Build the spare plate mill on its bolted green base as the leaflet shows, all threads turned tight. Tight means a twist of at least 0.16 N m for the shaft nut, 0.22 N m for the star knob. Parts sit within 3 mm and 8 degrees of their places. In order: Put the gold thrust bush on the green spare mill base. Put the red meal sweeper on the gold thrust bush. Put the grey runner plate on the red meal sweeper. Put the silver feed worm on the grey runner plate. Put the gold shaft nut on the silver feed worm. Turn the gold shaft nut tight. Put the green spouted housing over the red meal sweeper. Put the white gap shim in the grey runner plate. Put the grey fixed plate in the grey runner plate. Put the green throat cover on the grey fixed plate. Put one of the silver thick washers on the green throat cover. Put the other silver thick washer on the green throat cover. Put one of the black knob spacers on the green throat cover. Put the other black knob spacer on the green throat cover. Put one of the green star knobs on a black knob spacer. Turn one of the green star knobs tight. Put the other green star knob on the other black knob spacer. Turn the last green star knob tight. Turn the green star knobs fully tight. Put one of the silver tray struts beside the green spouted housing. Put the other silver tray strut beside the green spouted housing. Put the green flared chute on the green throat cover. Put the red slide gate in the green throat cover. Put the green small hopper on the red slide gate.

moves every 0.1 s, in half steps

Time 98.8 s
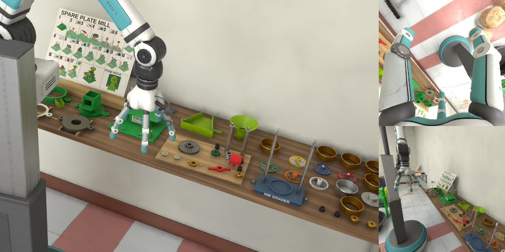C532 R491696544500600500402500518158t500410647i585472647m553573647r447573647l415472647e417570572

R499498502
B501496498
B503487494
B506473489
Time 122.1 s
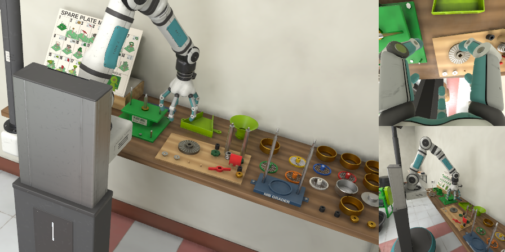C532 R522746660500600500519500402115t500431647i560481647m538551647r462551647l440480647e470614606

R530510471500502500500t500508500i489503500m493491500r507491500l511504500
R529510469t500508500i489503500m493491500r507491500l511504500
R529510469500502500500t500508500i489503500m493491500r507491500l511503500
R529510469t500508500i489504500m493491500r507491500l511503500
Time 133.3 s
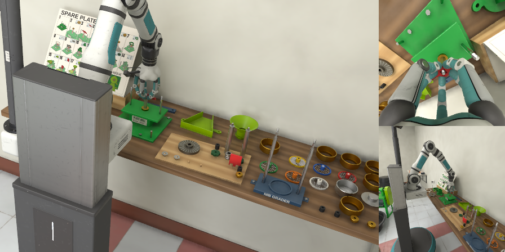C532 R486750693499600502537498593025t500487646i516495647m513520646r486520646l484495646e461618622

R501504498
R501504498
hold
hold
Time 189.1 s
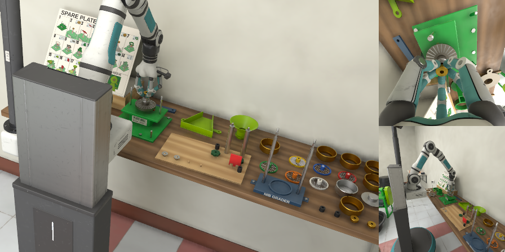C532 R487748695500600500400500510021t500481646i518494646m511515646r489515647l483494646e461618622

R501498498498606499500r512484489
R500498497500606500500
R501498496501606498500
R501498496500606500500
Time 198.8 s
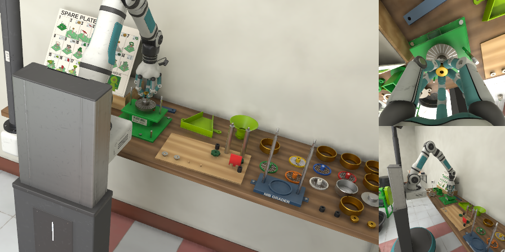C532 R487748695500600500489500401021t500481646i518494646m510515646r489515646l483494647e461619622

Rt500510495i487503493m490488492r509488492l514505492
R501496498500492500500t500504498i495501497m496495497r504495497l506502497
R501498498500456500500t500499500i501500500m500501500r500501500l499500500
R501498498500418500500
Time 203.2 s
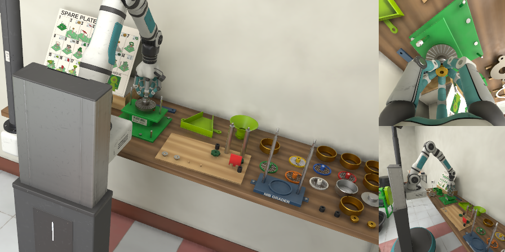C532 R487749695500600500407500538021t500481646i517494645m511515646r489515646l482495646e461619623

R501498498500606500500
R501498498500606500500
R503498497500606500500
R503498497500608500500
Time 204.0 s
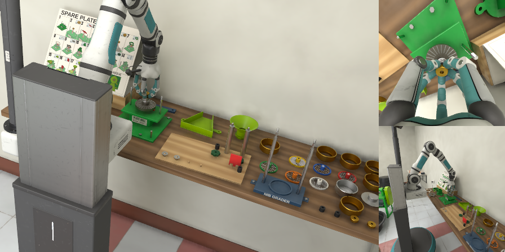C532 R487749695500600500537500593021t500481646i518494645m511515647r489515646l482495647e461619623

R501498498500606500500
R500498497500606500500
R501498496500606500500
R501498496500606500500
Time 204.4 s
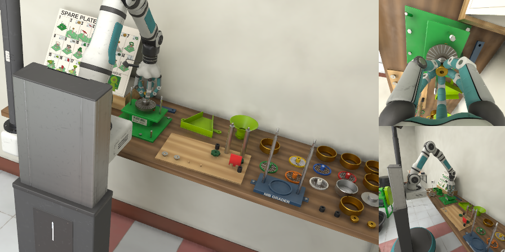C532 R487749695500600500592500540021t500481646i518494645m510515647r489514646l482494647e461619623

R501498496500606500500
R501498496500606500500
R500498497500606500500
R500498497500606500500
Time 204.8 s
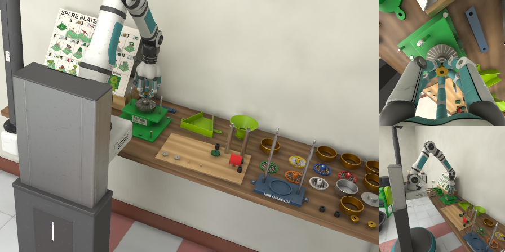C532 R487749695500600500593500464021t500481646i518495645m510515647r489514646l482494647e461619623

R500498497500606500500
R500498497500606500500
R501498498500608500500
R501498498500608500500
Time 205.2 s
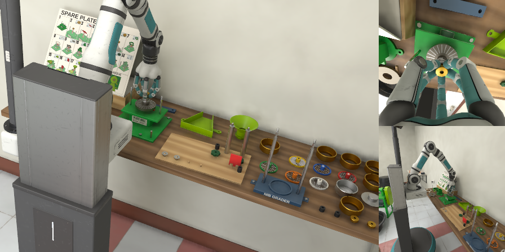C532 R487749695500600500541500409021t500481646i517495645m510515647r489514646l482494647e461619623

R500498497501606498500
R500498497501592498500
R501498498500554500500
hold
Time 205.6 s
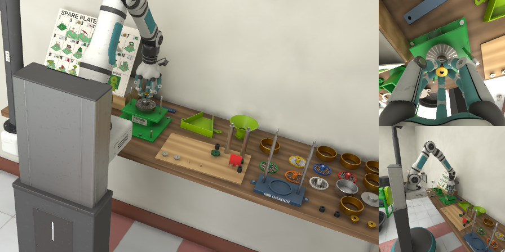C532 R487749695500600500489500401021t500481646i517495645m510515647r489514646l482494647e461619623

R501498498500502500500
hold
Rt500508496i490504494m491490493r508491494l513503493
R500496497t500502499i498501499m498498499r502498499l503501499
R500496497500488500500t500499500i501500500m500501500r500501500l499500500
R500498497500450500500
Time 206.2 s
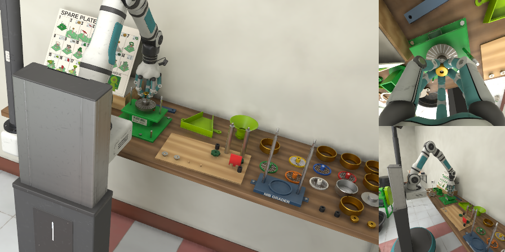C532 R487749695500600500497500400024t500480647i519494646m511517647r488516647l481494647e461619623

R501500498500414500500t500499500m500500499r500500499
R503500497500398500500i500499499m501500499r500500499l499500499
R503498497502396501500t500497500i502498500m503502500r498503500l497499500
R500498497502394501500i503498500m503503500r498503500l497499500
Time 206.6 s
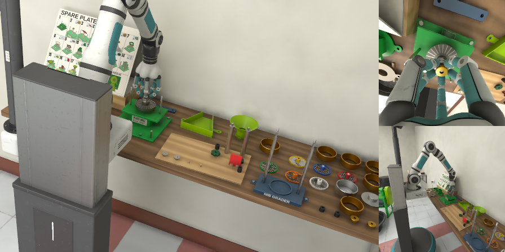C532 R487749695500600500565500424028t500478647i520494646m512518647r486517646l479493647e461619623

R500498497500394500500m502502500
R500498497500396500500m501502500l498499500
R501498498499396502500t500499500m501501500r500501500
R503498497499396502500i501500501
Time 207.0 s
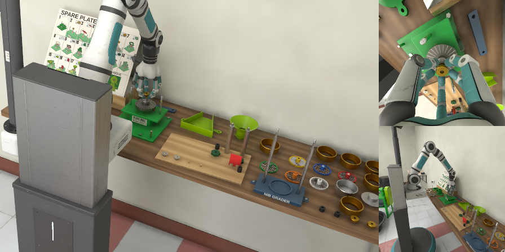C532 R487749695500600499600500491032t500476646i522493646m514520647r485519646l477492647e461619623

R501500498502394501500
R501498498502392501500
R500498497500390500500
R500498497500390500500
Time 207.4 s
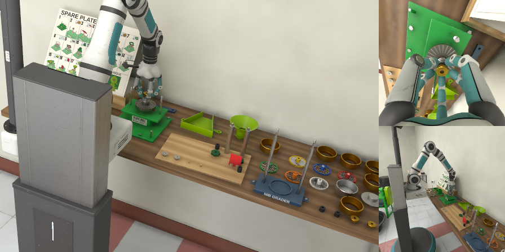C532 R487749695500600499576501565033t500476646i523493647m514520647r486519646l477492647e461619623

R501498498502390501500
R501498498500390503500
R503498497500390500500
R500498497500392500500
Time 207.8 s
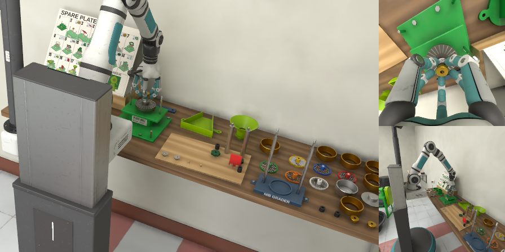C532 R487749695500600499506501600033t500476646i523493647m514520647r486519646l477492647e461619623

R500498497500392500500
R501500498500390500500
R501500498500390500500
R500498497502390501500
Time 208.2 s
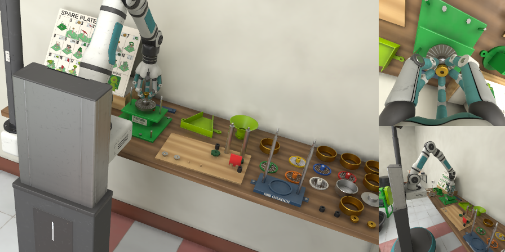C532 R487749695500600499433501574033t500476646i523493647m514520647r486519646l477492647e461619623

R500498497502390501500
R503498497500392500500
R501498498500392500500i499500500m500499500l501501500
R500498497500392500500t500504500i496501500m498496500r502498500l504502500
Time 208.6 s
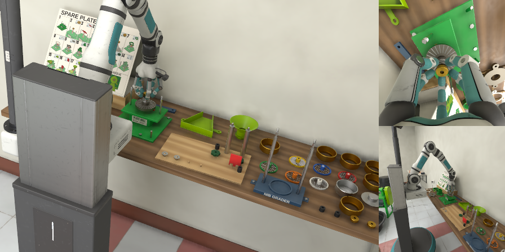C532 R487749695500600499400500503032t500476646i523493647m514520647r486519646l477493647e461619623

R500496497500394500500t500505500i495502500m497496500r503497500l506502500
R501496496500410500500t500505500i495502500m497496500r503497500
R501498498500450500500t500505500i495502499m496495499r503496500l506502499
Rt500500499i494502500r503496500l502500499
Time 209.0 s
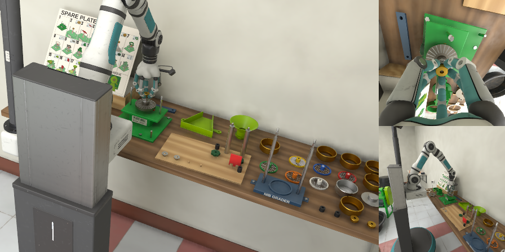C532 R487748695501600499411500454024t500480647i519495647m512516647r488517647l481494648e461619623

Rt500503498i495501498m497496498r502497498l505502497
Rt500511494i484504491m491487491r509488491l516506491
R501498498t500519489i475507482m485479483r515480483l526509483
Rt500521488i471509479m483476480r517477481l529510480
Rr517478482
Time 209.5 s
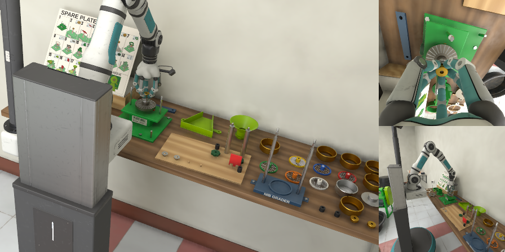C532 R487749695501600499411500454020t500482646i517495646m511514646r489515646l483494646e461619623

Ri472508480
hold
Rm482477481
R500494497
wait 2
R500494497502534501500
R500496497500568500500
R500496497500584500500
